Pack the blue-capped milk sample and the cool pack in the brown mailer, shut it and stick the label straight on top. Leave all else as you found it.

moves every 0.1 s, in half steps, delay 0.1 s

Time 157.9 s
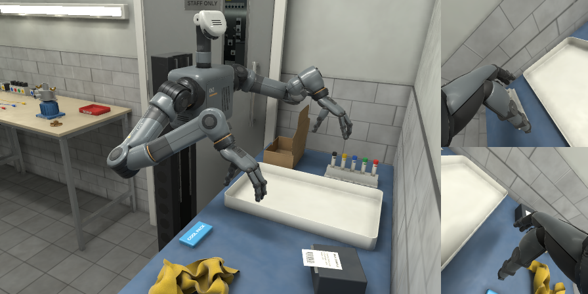C523 R522620462500600500587500451096t517487622i529606624m506607625r482607621e424616495 L608603541500600500413500549096t517513622i529394623m506393625r482393621e590590638

hold
Rm500498500
Rm500481499r501490501
Rm500456486r504458495
Ri500499500m500444464r505437468
Rm500457457r504447448
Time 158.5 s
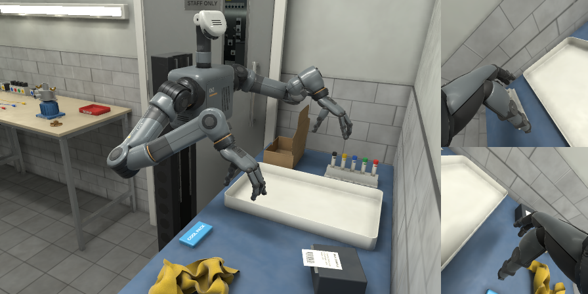C523 R522620462500600500587500451092t517487622i529606624m506586623r483593622e424616495 L608603541500600500413500549096t517513622i529394623m506393625r482393621e590590638

Rm500480468r501475453
Rr500495475
Rm500498493r500500492
Rm500500495r500500497
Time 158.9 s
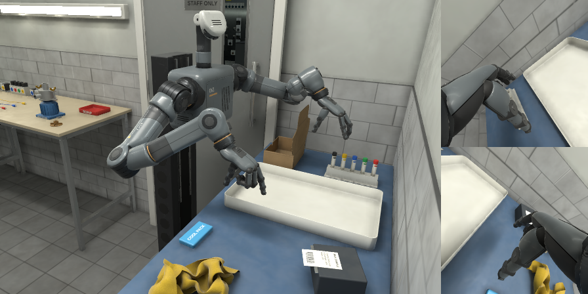C523 R522620462500600500587500451071t517487622i529605624m506544579r487540569e424616495 L608603541500600500413500549096t517513622i529394623m506393625r482393621e590590638

Lm500502500
Lm500519499r501511501
Lm500544486r504542495
Li500501500m500556464r505563468
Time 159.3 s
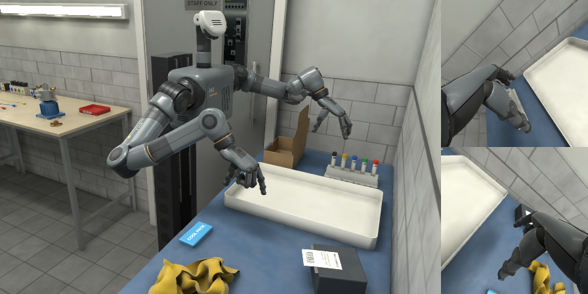C523 R522620462500600500587500451071t517487622i529605624m506544575r487540567e424616495 L608603541500600500413500549096t517513622i529394623m506404624r483399622e590590638

Lm500543457r504553450
Lm500520468r501526456
hold
Lm500502493r500501493
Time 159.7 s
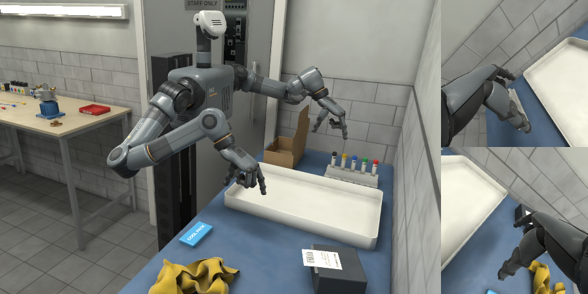C523 R522620462500600500587500451071t517487622i529605624m506544575r487540567e424616495 L608603541500600500413500549071t517513622i529395624m506456581r487460574e590590638

Lm500500495r500500495
R500494500 L500494500
R500480500e501482499 L500480500r500499497e500482500
R500464500e500464500 L500464500e500464500
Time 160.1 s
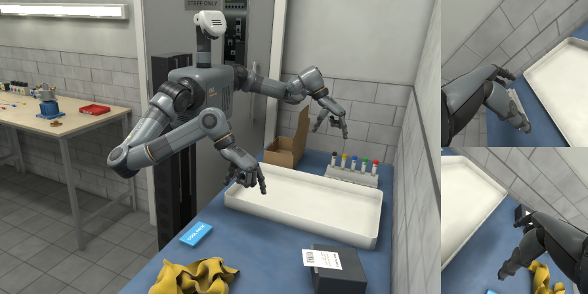C523 R522620462500600500587500451071t517487622i529605624m506544575r487540567e425616494 L608603541500600500413500549071t517513622i529395624m506456575r487460568e590590638

R499456501e500456500 L499456501e500456500
R499458501e500458500 L499458501e500458500
R500466500e497462503 L500466500e499464501
Re498478504 Le499480501
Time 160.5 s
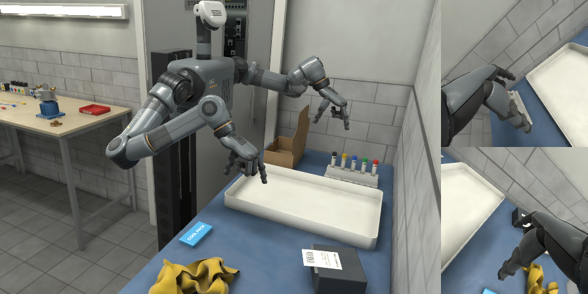C523 R522610463500600500587500451071t517487622i529605624m506544575r487540567e425608494 L608593541501600500413501549071t517513622i529395624m506456575r487460567e590582638

R500498500 L500498500
hold
hold
hold
hold
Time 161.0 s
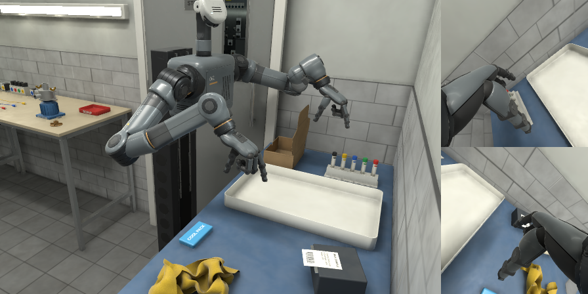C523 R522609462500600500587500451071t517487622i529605624m506544575r487540567e424605495 L608592541500600500413500549071t517513622i529395624m506456575r487460567e590579638

B494500493
B482500481
B467501465
R487494504 L486492503 B456502451
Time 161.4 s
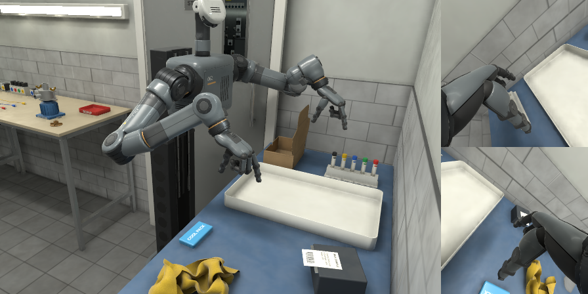C523 R515610463499600500585501448071t517487622i529605624m506544575r487540567e419605497 L603593539500600500415500552071t517513622i529395624m506456575r487460567e588579637

R484494504 B447503442
B441503438
R497498503 B440504438
L504502502 B441503439
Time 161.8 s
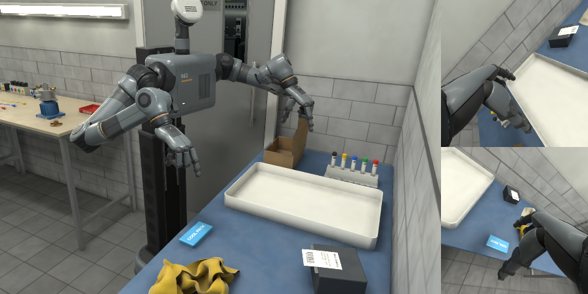C523 R469609472500600500575500434071t517487622i529605624m506544575r487540567e386605520 L569592531501600500425500566071t517513622i529395624m506456575r487460567e575579630

B447503445
L503500500 B455502455
R504502499 B466501465
R509502497 L509504497 B480501481
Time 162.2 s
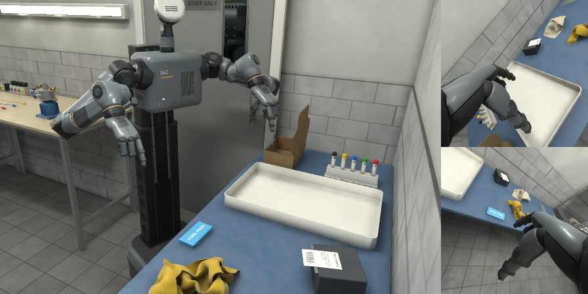C523 R430608487501600500563499422071t517487622i529605624m506544575r487540567e354605550 L539591529501600499437501578071t517513622i529395624m506456575r487460567e560579625

B493501493
R513504493 L511506495 B500501495
B501501488
R499500499 B501501477
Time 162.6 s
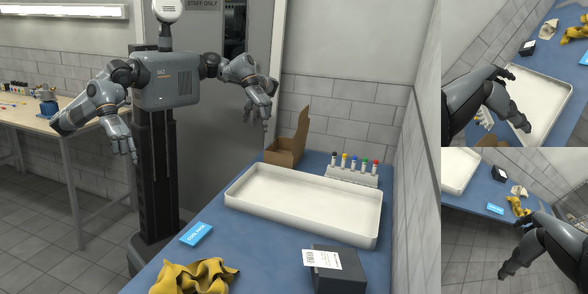C523 R426609490500600500561500421071t517487622i529605624m506544575r487540567e349605557 L536592528500600500439500579071t517513622i529395624m506456575r487460567e557579625

B500501466
R491498503 L493496501 B500501459
B500500453
B500500448
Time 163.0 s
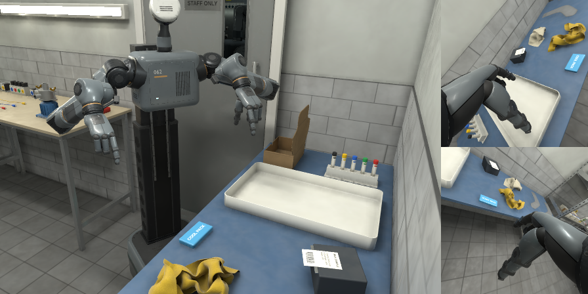C523 R410609491500600500552500415071t517487622i529605624m506544575r487540567e342605565 L524592518500600499448501585071t517513622i529395624m506456575r487460567e556579614

L501502499 B500500442
R499500501 B500500436
L496498501 B500500431
B500500426
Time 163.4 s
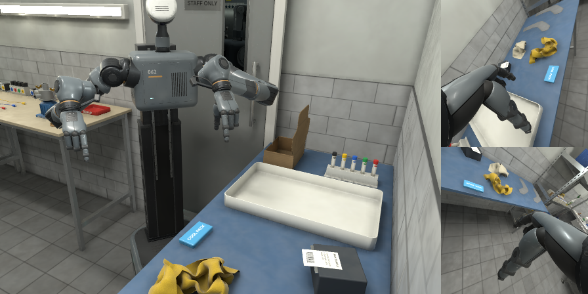C523 R386609498500600500536500407071t517487622i529605624m506544575r487540567e332605582 L502592504500600500464500593071t517513622i529395624m506456575r487460567e551579593

B500500422
L500500500 B500500419
B500500418
B500500418
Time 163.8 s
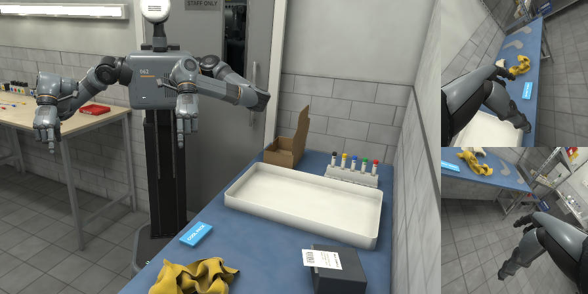C523 R359609510500600500516500401071t517487622i529605624m506544575r487540567e324605607 L474592492500600500484500599071t517513622i529395624m506456575r487460567e539579567

B501501418
B501501417
B500501419
B500501421
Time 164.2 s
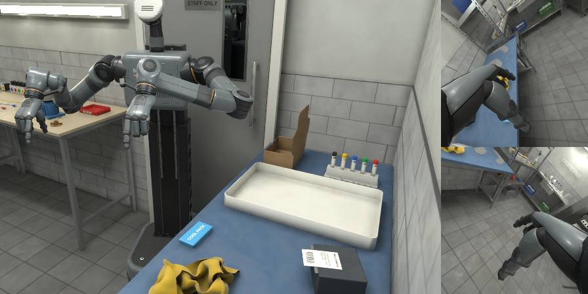C523 R329609536500600500488500401071t517487622i529605624m506544575r487540567e321605635 L434592486500600500512500599071t517513622i529395624m506456575r487460567e520579543

R500498503 B500501425
B500501431
B500501436
B501501441
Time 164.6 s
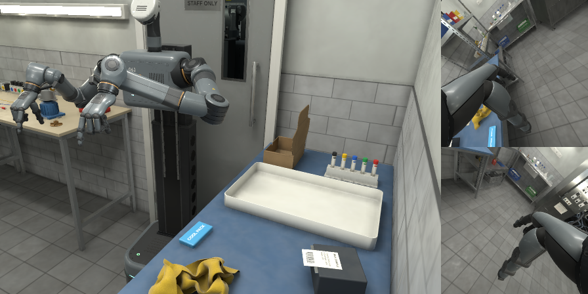C523 R310609562500600500467500406071t517487622i529605624m506544575r487540567e325605661 L402592490500600500533500594071t517513622i529395624m506456575r487460567e497579526

R501500499 B501501447
B501501454
L503500500 B500501462
R501498499 B500501469
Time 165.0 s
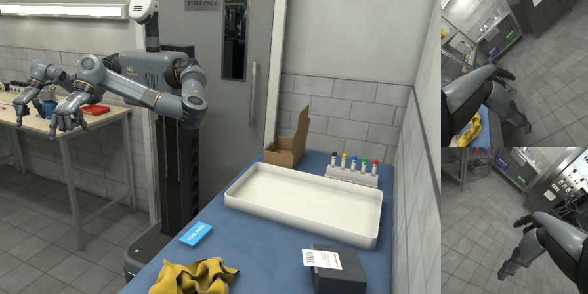C523 R301609581500600500453500412071t517487622i529605624m506544575r487540567e331605678 L381592497500600500547500588071t517513622i529395624m506456575r487460567e479579517

B500501478
B501501486
R502500496 L503500497
B502501503
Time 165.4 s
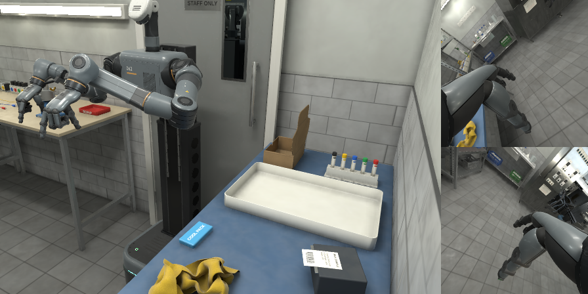C523 R298609589500600500447500415071t517487622i529605624m506544575r487540567e334605685 L373592500500600499553501585071t517513622i529395624m506456575r487460567e471579514

R501500499 B506501512
B511501522
B515501530
B519501536
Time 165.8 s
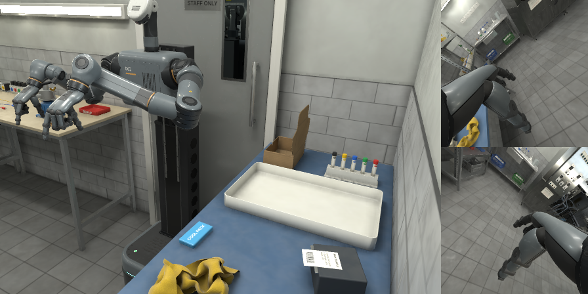C523 R299609582500600500451499413071t517487622i529605624m506544575r487540567e331605679 L378591496500600499549501587071t517513622i529395624m506456575r487460567e474579513

R500500494 L502502496 B523502543
R502500496 B526502548
B529502554
B532502558
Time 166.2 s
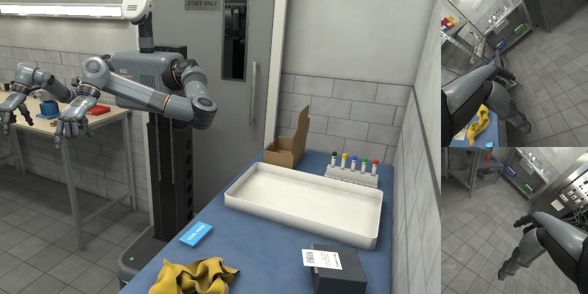C523 R303609553500600500464500407071t517487622i529605624m506544575r487540567e320605654 L394592480500600499536501593071t517513622i529395624m506456575r487460567e487579512

L501500499 B535502565
B536502570
R502500496 B537502573
B538503575
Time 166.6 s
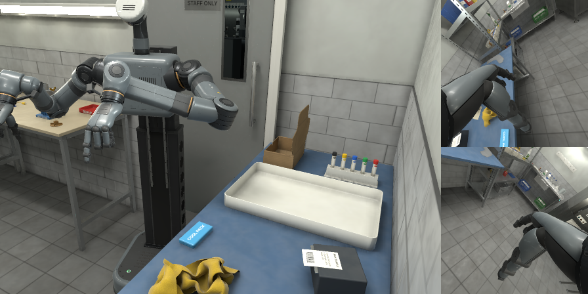C523 R316609514500600500485500401071t517487622i529605624m506544575r487540567e312605616 L420592461500600500515500599071t517513622i529395624m506456575r487460567e505579512

L504500502 B538503576
B537503575
B537502573
B536502571
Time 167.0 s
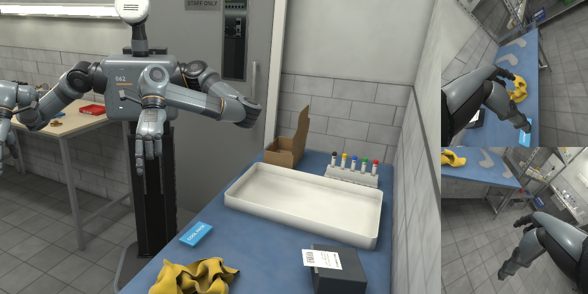C523 R341609473500600500509500400071t517487622i529605624m506544575r487540567e312605571 L455592447500600500491500600071t517513622i529395624m506456575r487460567e524579518

B535502569
B532502566
B529502559
B526501552
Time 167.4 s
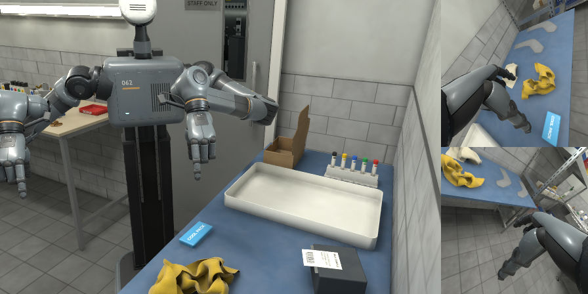C523 R375609439500600500533500406071t517487622i529605624m506544575r487540567e321605532 L492592442500600500467500594071t517513622i529395624m506456575r487460567e540579526

R498498504 L497496503 B523501544
B519501537
B515501530
L499500501 B511501522
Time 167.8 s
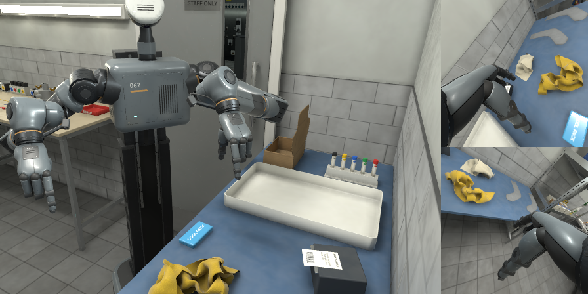C523 R396609426500600500545500410071t517487622i529605624m506544575r487540567e332605507 L511592443500600500456500590071t517513622i529395624m506456575r487460567e550579534

R497498503 B507500514
R496498504 L496498501
hold
hold
